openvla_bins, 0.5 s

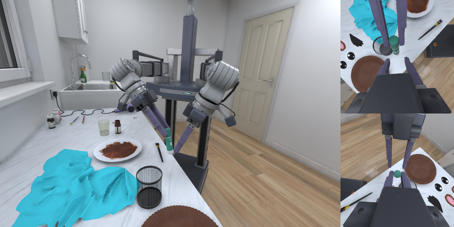R -14 56 487, 58 81 0, -36 26 -90, 21. L 31 98 482, -42 81 41, 36 -26 89, 42. Camera 1180, 4 -95 -30

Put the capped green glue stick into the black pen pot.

104 153 104 139 119 157 0 153 106 112 146 114 174 133
